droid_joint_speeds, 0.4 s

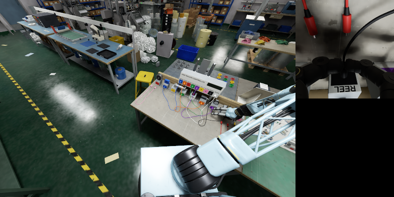R joints 70 50 14 104 15 14 -131, 482 -584 40, 32 -8 -94, 55 83 12, 0, tips 0 -14 157, 30 107 170, 0 9 160, -30 106 170. Torso joints 543. Base. Camera 17 199 901, 65 -3 -76, -5 -100 0

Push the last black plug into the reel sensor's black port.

[-0.04, 0.00, -0.02, -0.04, 0.00, 0.02, 0.03, 1.00, 0.000, 0.006, -0.003, 0.000, -0.003, 0.001, 0.000, -0.006, -0.003, 0.000, 0.000, 0.000, 0.000, 0.000, 0.000, 0.000]
